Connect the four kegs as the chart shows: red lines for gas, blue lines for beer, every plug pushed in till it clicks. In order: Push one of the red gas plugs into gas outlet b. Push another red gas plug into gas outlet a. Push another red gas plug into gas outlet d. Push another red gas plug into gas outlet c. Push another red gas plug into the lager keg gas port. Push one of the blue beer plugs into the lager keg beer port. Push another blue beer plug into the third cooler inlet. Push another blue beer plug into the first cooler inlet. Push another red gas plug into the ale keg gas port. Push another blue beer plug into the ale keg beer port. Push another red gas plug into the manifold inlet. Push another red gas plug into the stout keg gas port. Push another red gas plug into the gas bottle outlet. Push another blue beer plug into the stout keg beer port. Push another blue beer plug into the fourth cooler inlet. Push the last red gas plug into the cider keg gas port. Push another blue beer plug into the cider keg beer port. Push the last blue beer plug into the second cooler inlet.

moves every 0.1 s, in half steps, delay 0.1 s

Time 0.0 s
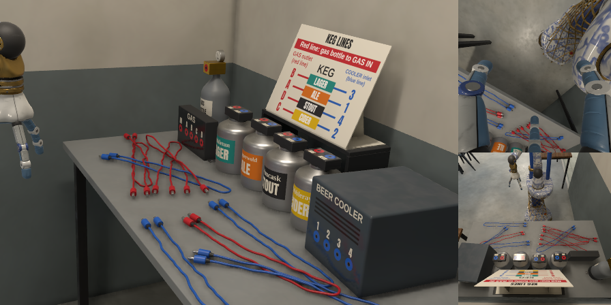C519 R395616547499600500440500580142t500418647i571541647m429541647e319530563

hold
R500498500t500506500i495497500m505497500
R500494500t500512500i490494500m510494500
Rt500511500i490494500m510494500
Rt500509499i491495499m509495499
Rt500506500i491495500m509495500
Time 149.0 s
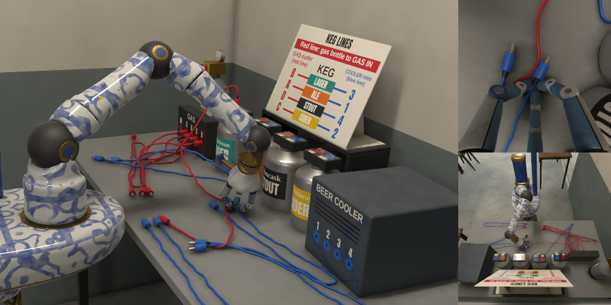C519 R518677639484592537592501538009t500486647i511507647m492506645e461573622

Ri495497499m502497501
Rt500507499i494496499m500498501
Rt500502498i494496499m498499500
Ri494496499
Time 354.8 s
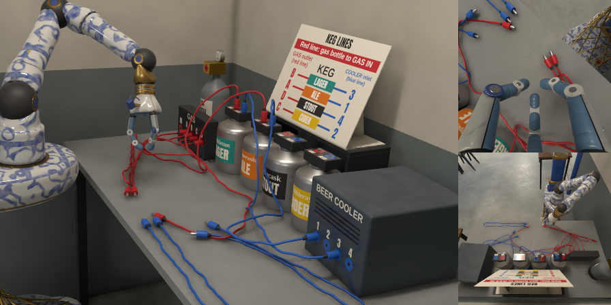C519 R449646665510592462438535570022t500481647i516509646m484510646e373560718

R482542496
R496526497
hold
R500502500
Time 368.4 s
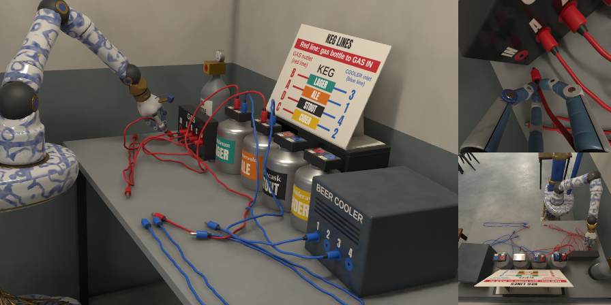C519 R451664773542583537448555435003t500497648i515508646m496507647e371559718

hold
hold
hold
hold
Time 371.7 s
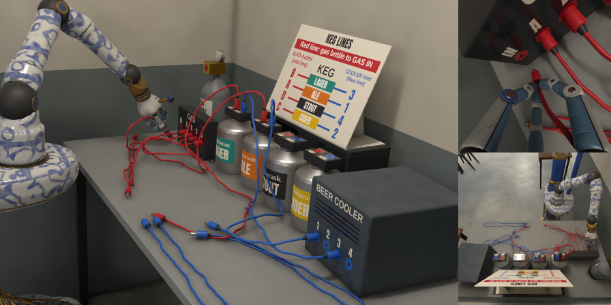C519 R451664773542583537448555435003t500497648i515508646m496507647e371559718

hold
hold
hold
hold
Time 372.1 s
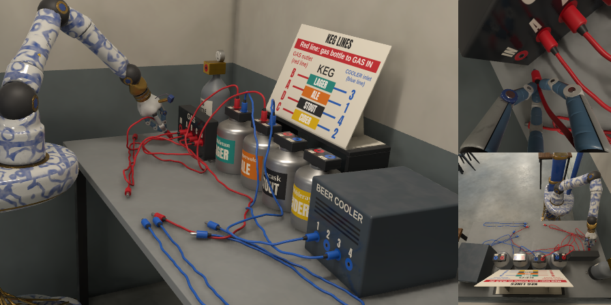C519 R451664773542583537448555435003t500497648i515508646m496507647e371559718

hold
hold
hold
hold
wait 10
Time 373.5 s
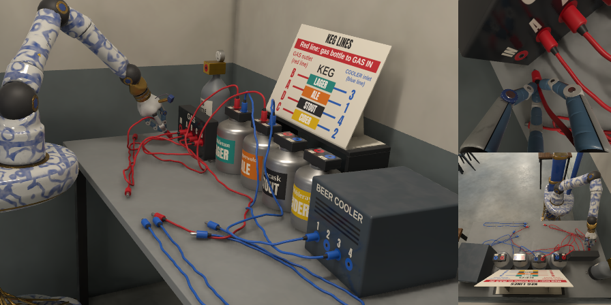C519 R451664773542583537448555435003t500497648i515508646m496507647e371559718

hold
hold
hold
hold
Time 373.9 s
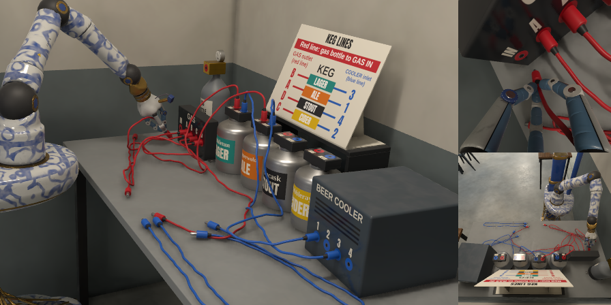C519 R451664773542583537448555435003t500497648i515508646m496507647e371559718

hold
hold
hold
hold
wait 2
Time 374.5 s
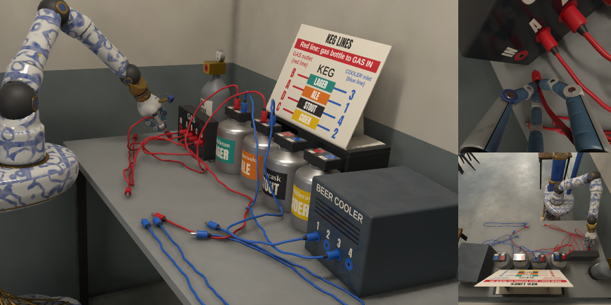C519 R451664773542583537448555435003t500497648i515509646m496507647e371559718

hold
hold
hold
hold
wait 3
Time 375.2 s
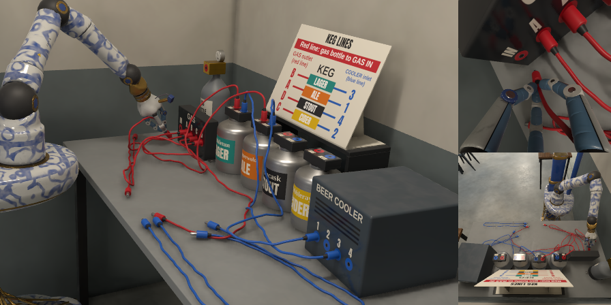C519 R451664773542583537448555435003t500497648i515509646m496507647e371559718

hold
hold
hold
hold
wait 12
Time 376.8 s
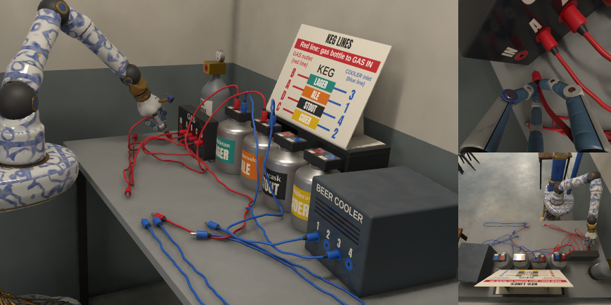C519 R451664773542583537448555435003t500497648i515509646m496507647e371559718

hold
hold
hold
hold
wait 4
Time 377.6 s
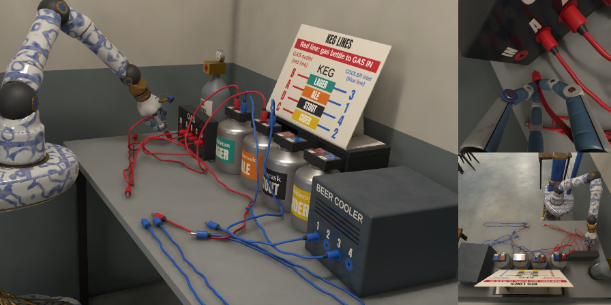C519 R451664773542583537448555435003t500497648i515509646m496507647e371559718

hold
hold
hold
hold
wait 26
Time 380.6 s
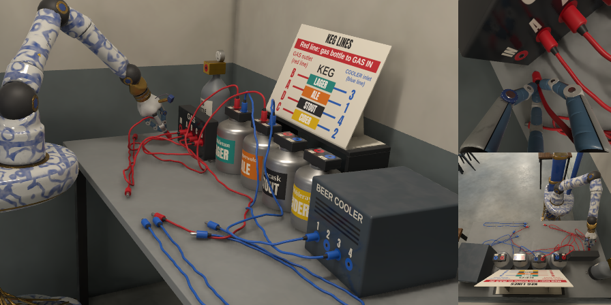C519 R451664773542583537448555435003t500497648i515509646m496507647e371559718

hold
hold
hold
hold
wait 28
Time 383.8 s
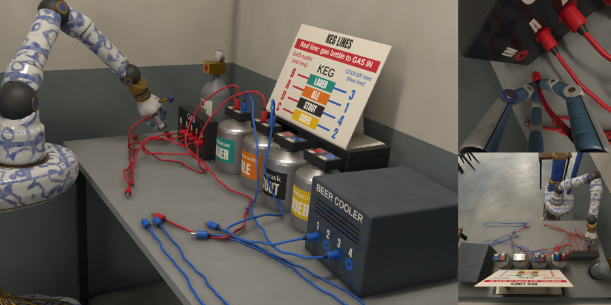C519 R451664773542583537448555435003t500497648i515509647m496507647e371559718

hold
R497500504498502502500
R493500507493504505500
R485500513482508511500
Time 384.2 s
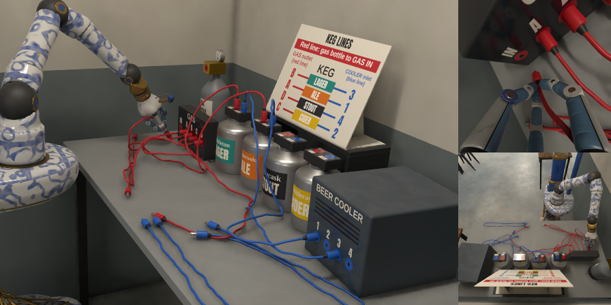C519 R451664773542584536447554435003t500497648i515509647m496507647e370560718

R481500514472512517500
R481500514468516518500m506492496
R484498511471516514500t500509495i493496496m507491495
R488500508480510508500
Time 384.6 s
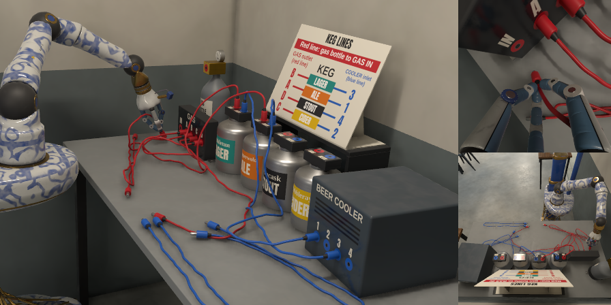C519 R447664775535592519438538432003t500497648i515509647m496507647e361572727

R491500506491504504500i493496497
R493502503497502504500t500507496i495497498m506492496
R494504499m505492497
R492512498
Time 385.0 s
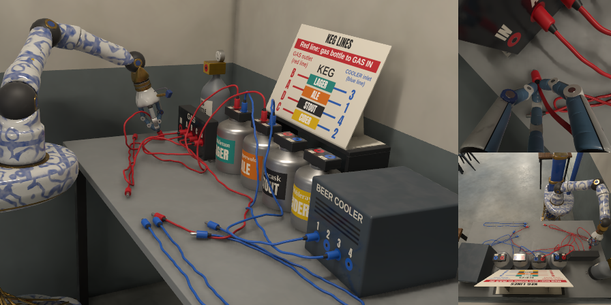C519 R445664776532595508433528432003t500497648i515509647m496507647e360578730

R488516498m505492496
R486520497
R487522495
R487524495
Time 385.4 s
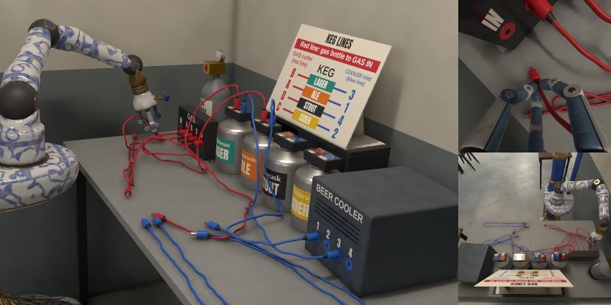C519 R442668776531595508433528432003t500497648i515509647m497507647e359578730

R487524495
R488524498
R490522498
R490520498
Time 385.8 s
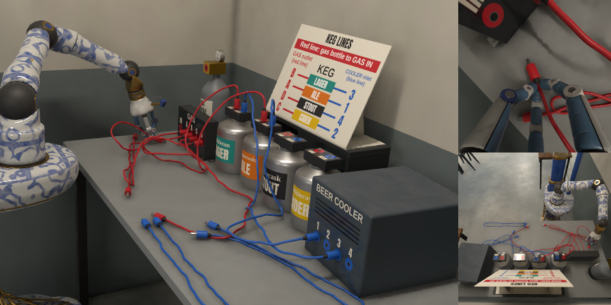C519 R440673775532595508433528432003t500497648i516509647m496507648e357580731

R493518496
R496512497t500507497
R498508500
hold
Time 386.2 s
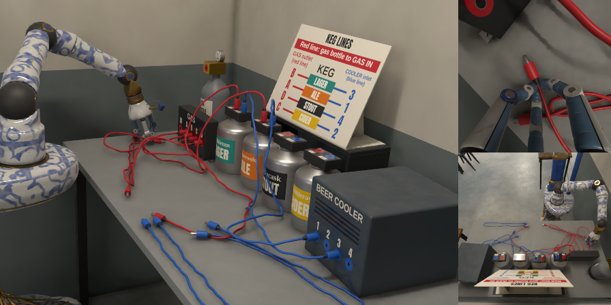C519 R439676775532595508433528432003t500497648i515509646m495507648e356581731

Rt500507496
Rt500508496i493496497m508491495
Rt500509495i492496496m509491494
Rt500511494i490495495m510490492
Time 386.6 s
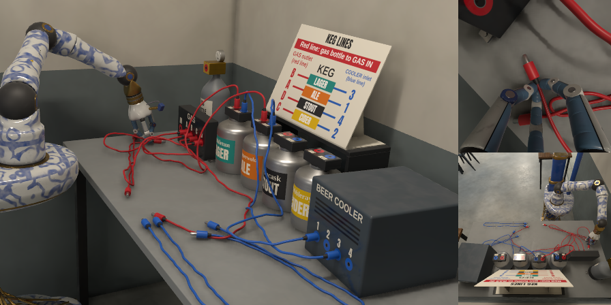C519 R439676775532595508433528432003t500497648i516508646m496507648e356581732

R502498498t500512494i489494495m511489492
R502490498m512489491
R506480499t500511495i491495496m510490493
R508470500t500508496i494497497m507491495
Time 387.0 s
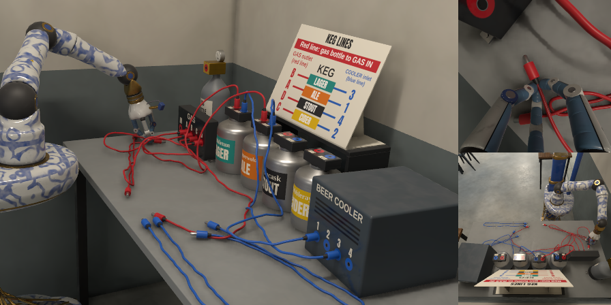C519 R439675775531595508433528432003t500497648i515508646m496507648e356581731

R511464498t500507496i495498498m505492496
R511462498
R511466498
R510472500
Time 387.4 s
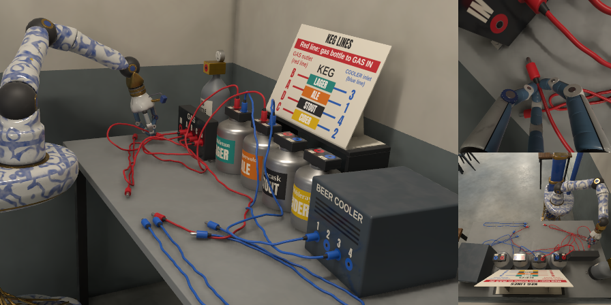C519 R441668774531595508433528432004t500497648i516509646m496507648e357577730

R506480499
R504488501
R502494500
hold
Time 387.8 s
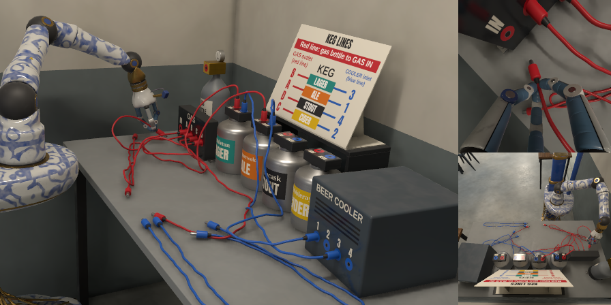C519 R442664774531595508433528432004t500497648i516508646m496507648e357576729

hold
R498504498
R498508498
R498514498500502500500
R500522498500504500500
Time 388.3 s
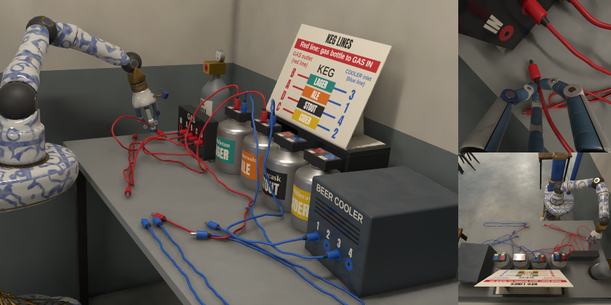C519 R442664774531595508433528432004t500497648i516508646m496507648e357576729

R498526500500504500500
R496528499500504500500
R495528497
R495528497
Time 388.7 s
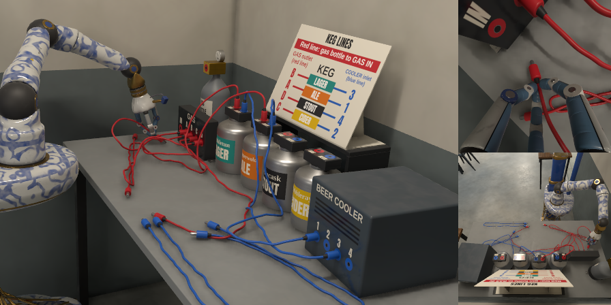C519 R442669774532595507431528433004t500497648i516508646m496507648e357579731

R496524499
R496520499
R496514497
R498508498
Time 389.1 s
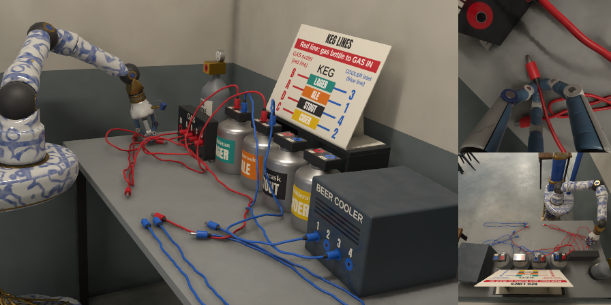C519 R441675774532595507431528434003t500498648i516509646m495507648e357581732

R498504500
Ri494497498m507491495
Rt500508496i493497497m508491494
Rt500509496i492496497m509490494
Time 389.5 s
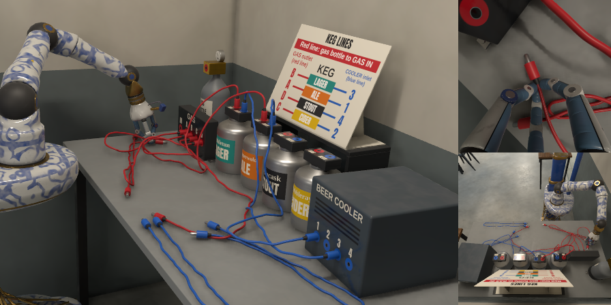C519 R440676773532595507431528434003t500497648i516508646m495507648e357581732

Rt500510495i491495496m510490493
Rt500507496i492496497m508491494
Rt500498497i496498498m500496496
Rt500487499i500501500m491501498
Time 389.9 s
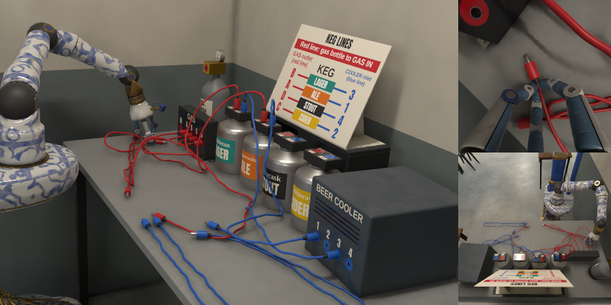C519 R440676773532595507431528434003t500498648i515508646m496507648e357581732

Rt500486499i501502501m488503499
Rt500485500m489504500
Rt500492500
Rt500497500m494503501
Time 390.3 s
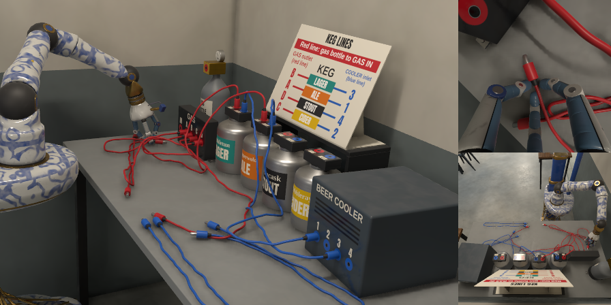C519 R440676773532595507431528434018t500483646i516509646m487508645e357581732

Rt500501500
Rm496502502
Rm496502502
hold
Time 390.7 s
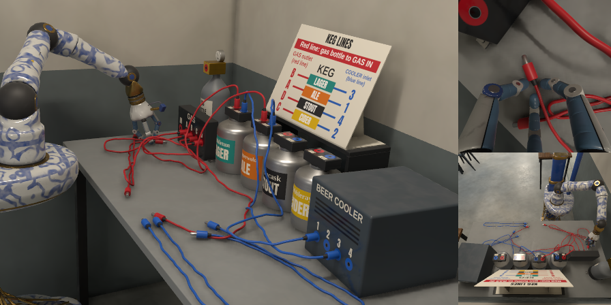C519 R440676773532595507431528434022t500481646i516509647m484509645e357581732

Rm496502503
hold
R500502500m496503503
R502504500497502504500
R502508500496504507500
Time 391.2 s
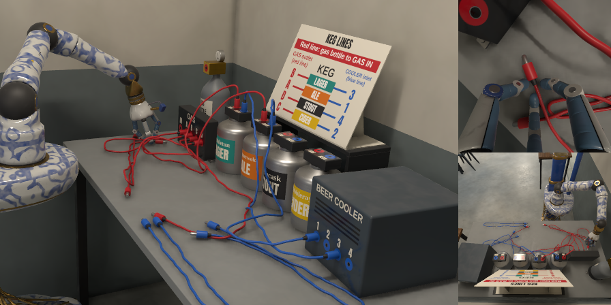C519 R440676773532595507431528434021t500481646i516509647m484509646e357581732

R502510500497504514500m495504503
R502510500497502514500
R504510501498502512500m493505503
Rm493506504
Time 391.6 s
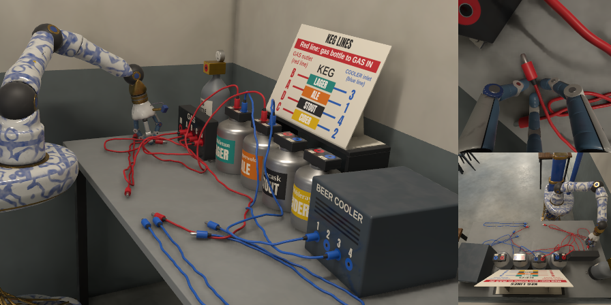C519 R440676773524597504427521435020t500481646i516509647m486507645e361582732

R502510498m492506504
Rm492507504
Rm491507505
Rm491508505
Rt500504500i496498500m500501503
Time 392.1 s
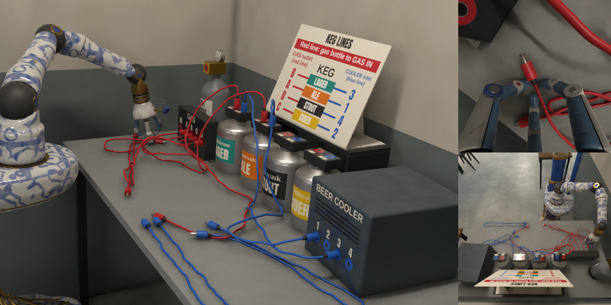C519 R440677773521598504426519435020t500481646i516509647m485507645e363582732

Rm502500502
Rt500504500i495497500
Rt500504500i495497500m503500501
R502508500t500504500m502500501
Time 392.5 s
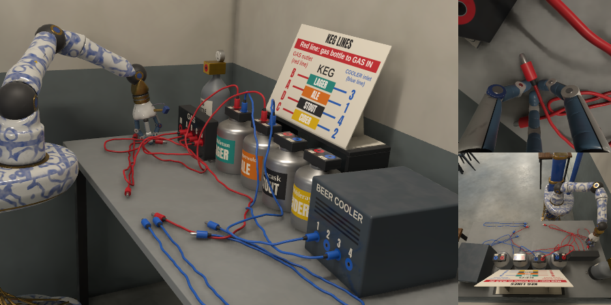C519 R440677773521598504426519435011t500485646i512507646m489505645e363582732

Rt500505500i496498500m503500501
Rt500505500i495498500m503500501
Rt500506500i499500500m504499501
Rt500507499
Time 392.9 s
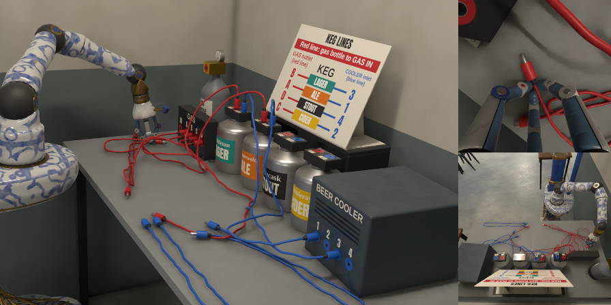C519 R440677773522598504426519435008t500488648i511506648m490504646e363582732

Rt500508498m500501500
Rt500509498
Rt500509498
Rt500505498i496498499m502500500
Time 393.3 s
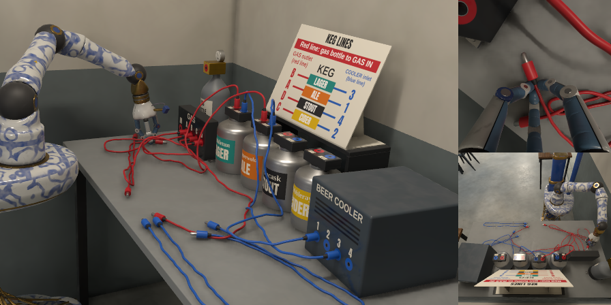C519 R440677773522598504426519435005t500492649i512507647m491504646e363582732

Rt500508495i492495496m507496497
Rt500511494i487493494m511494495
Rt500512493i486492493m512494494
R502506500
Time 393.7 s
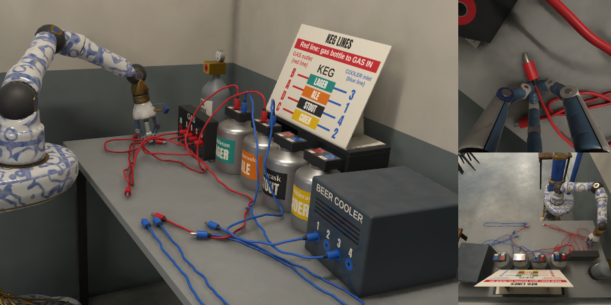C519 R440677773522598504426519435003t500493648i511507646m493503646e363583732

R502500500
R502488500
R504472499
R507458497t500509496i490494496m507498497
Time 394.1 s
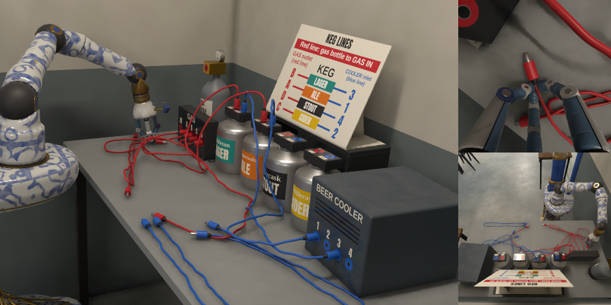C519 R440675773522598504426519435002t500493647i511507646m493502645e363582732

R509454496t500506497i493496497m504499498
R511460498
R511472498i493496497
R509484498
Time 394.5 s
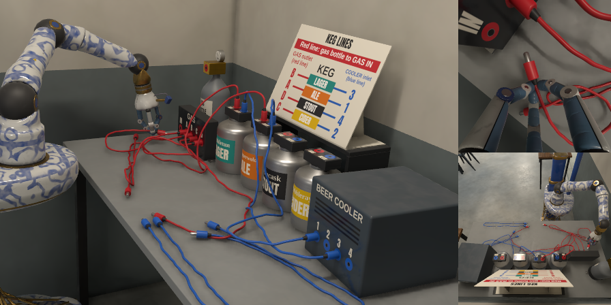C519 R442667773522598504426519435003t500493648i512507647m492502646e363578730

hold
hold
hold
R505498497500492500500
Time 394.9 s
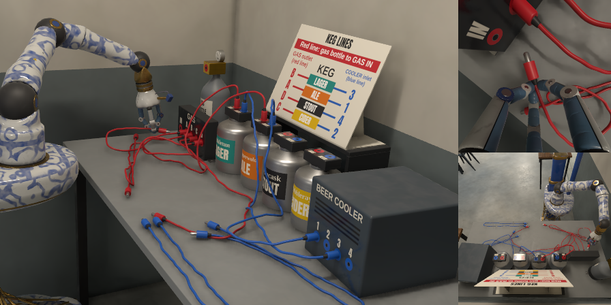C519 R443665772522598504426519435003t500493648i512507647m492502646e364577730

R509498494500484498500
R516498491503472496500
R520498492505464495500
R522496494506460493500t500507497i492496497m506499498
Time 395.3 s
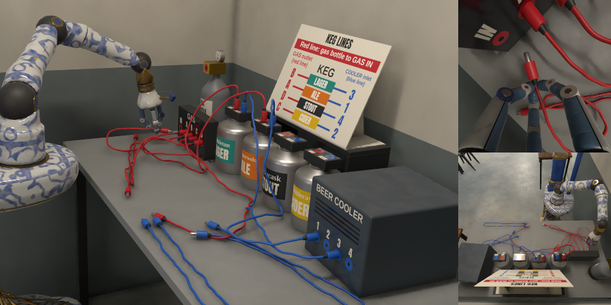C519 R445665772522597507434520428003t500493648i512507647m492502646e365575729

R519498498504458493500t500508496i491495496m507498497
R520498502504460493500t500509495i490494495m508498496
R522498502504464493500t500510495i489493495m509497495
R518498504503476495500t500509496i490494496m508498496
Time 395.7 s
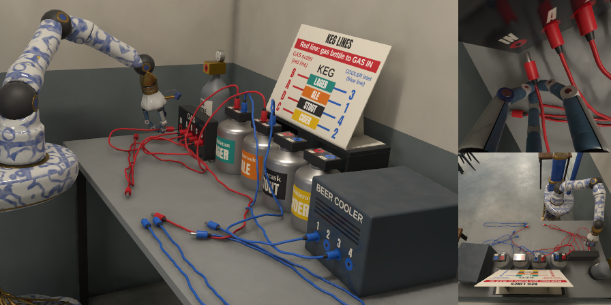C519 R450665771523596517462525411002t500494648i511507646m492502646e370570725

R511498504502488498500t500506497i493496497m505500498
hold
hold
hold
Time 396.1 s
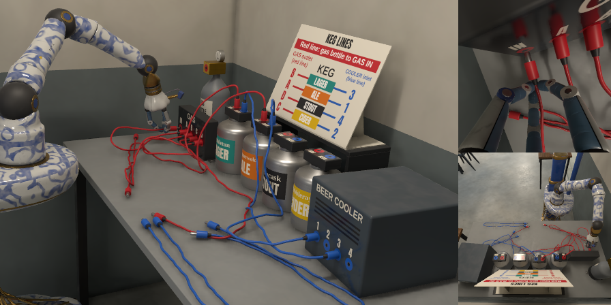C519 R452665772523595520470527408003t500493648i512507647m492502646e374568724

hold
R502502500501498496500
R504502503503498495500
R507500504503498496500
R507500504
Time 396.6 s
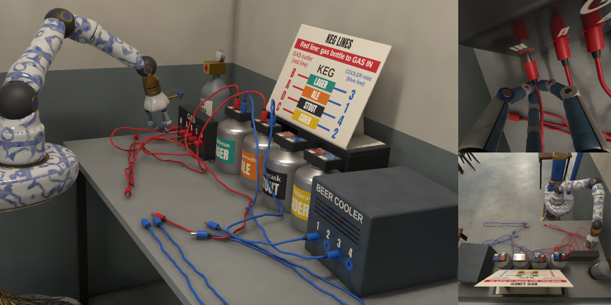C519 R452665772525595521472528408003t500493648i512507647m492502646e373568724

R507500504
R505500503
hold
hold
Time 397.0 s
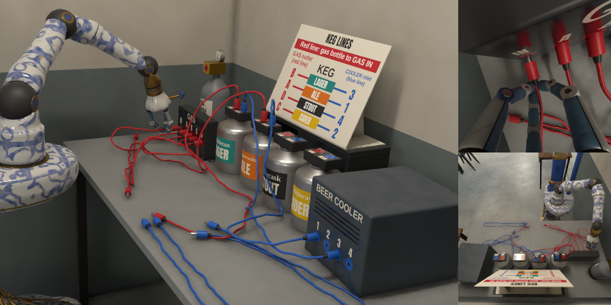C519 R454665773525594522472528408003t500494648i511507646m492502646e374569724

Rt500507496i492494497m507499497
Rt500508496i491494496m508498496
Rt500509495i490493495
Rt500508496i491494496
Rt500507497i492494497m506499498
Rt500506497i493495497m505499498
hold
R504500503m506499497
R507500504m505500498
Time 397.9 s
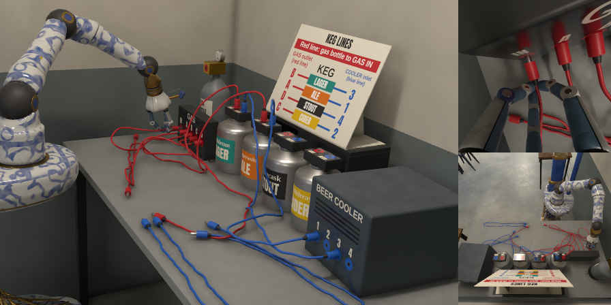C519 R454665773525594522472529408003t500494648i511508647m492502646e374569724

R510500502m506499498
R510500502t500507496i491493496m507498497
R511500504t500508496m509497496
R509500506t500509495i489492495m510497495
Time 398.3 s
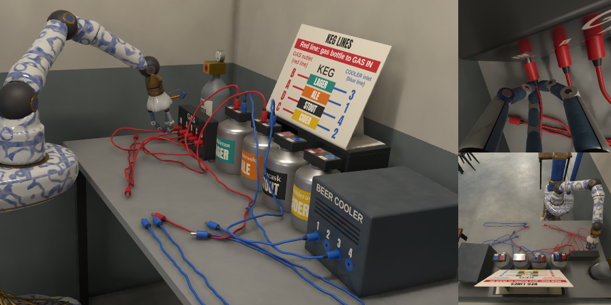C519 R455665774525594522472528408003t500494648i511508647m492502646e375570725

R511498506t500510495i488491494m511496494
R513500507t500510494i487491493m512495493
R513500505500500498500t500510494
R515500505
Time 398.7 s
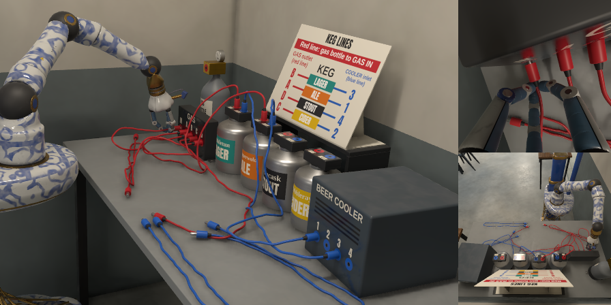C519 R456665774524595522472528408002t500495647i511509647m492503646e376571725

R517498507
R517498507
R517498506
R517498506
